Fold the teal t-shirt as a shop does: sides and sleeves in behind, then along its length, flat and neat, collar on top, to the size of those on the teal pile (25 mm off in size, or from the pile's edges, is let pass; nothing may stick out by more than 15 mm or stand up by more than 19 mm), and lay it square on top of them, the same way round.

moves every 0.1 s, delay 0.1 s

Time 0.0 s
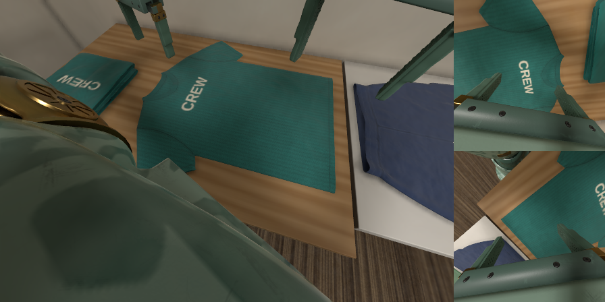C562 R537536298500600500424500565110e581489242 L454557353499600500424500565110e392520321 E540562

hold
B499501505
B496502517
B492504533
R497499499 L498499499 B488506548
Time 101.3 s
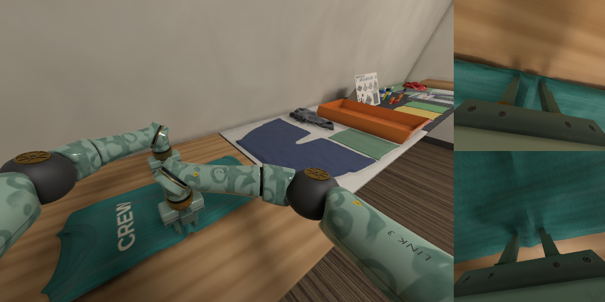C534 R470619318500600500586500551040e539558299 L440620368499600500586500551040e417549301 E500534

R500503500500500500495 L500504500500500499495
hold
R500503500500500499497 L499503499500500500497
hold
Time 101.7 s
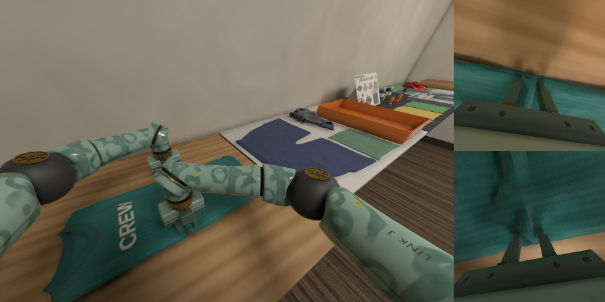C534 R470619318500600501586500551033e539558299 L440620368500600501586500551033e417549301 E500534

R500503500500500500495 L500504500500500500495
hold
R501503501499500500497 L500503500
hold
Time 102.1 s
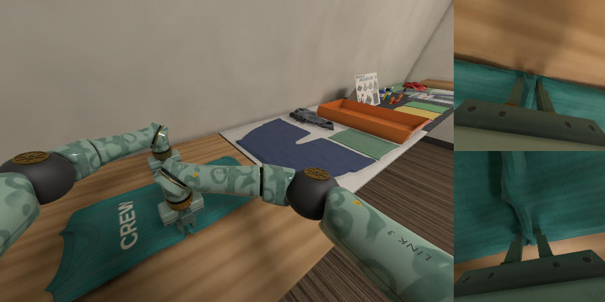C534 R470619318500600501586500551026e539558299 L440620368500600501586500551025e417549301 E500534

R500503500500500500495 L500504499500500500493
hold
R501503500500500500490 L500503500499500500490
R501503500500500500490 L500504500499500500490
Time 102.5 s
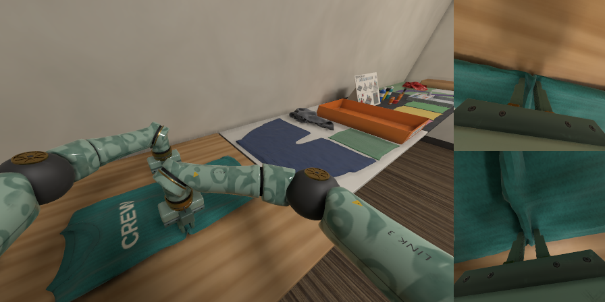C534 R470619318500600501586500551020e539558299 L440620368499600501586500551019e416549301 E500534

R500503501500500500495 L500504500500500500495
R500503500500500499495 L499503499500500500495
hold
hold
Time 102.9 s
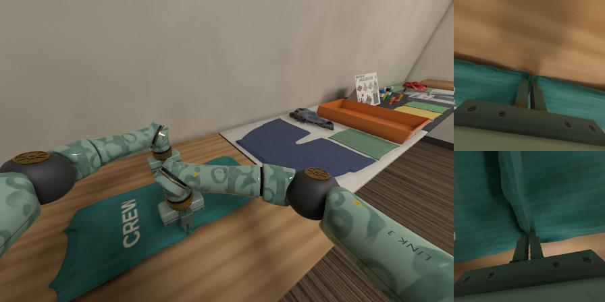C534 R470619318500600501586500551006e539558299 L440620368499600500586500551007e417549301 E500534

L500504500
R501503500499500500490
hold
L499503499
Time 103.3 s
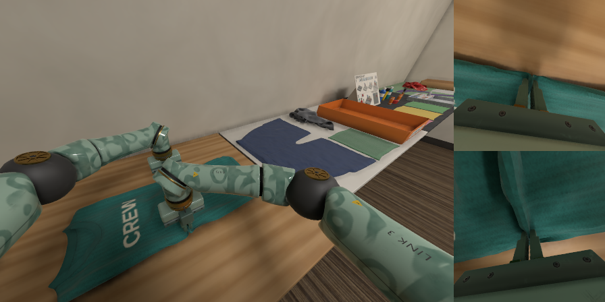C534 R470619318500600500586500551005e539558299 L440620368500600500586500551007e417549301 E500534

R500503500500500500500
L499504500
hold
hold
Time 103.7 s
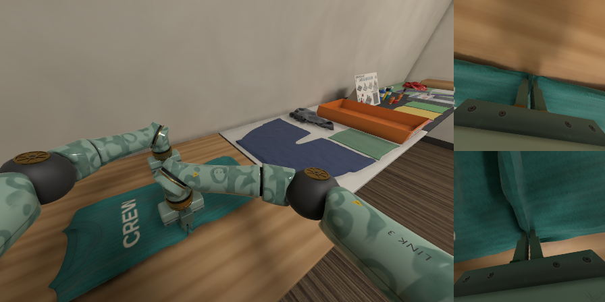C534 R470619318500600501586500551005e539558299 L440620368500600500586500551007e417549301 E500534

R501500500 L499500499
R501498500499499499500 L499497499500499500500
R501493500 L499492499
R500488499 L500487499
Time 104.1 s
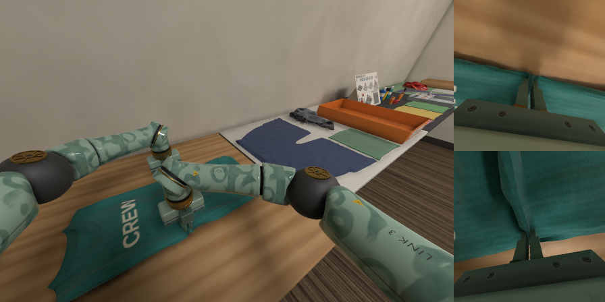C534 R470618318501600500586500552005e539557299 L440619367500600500586500552006e416549300 E500534

R500484499 L500483499
R501482499 L500481499
R501480499 L500480498
R500479499 L500479499
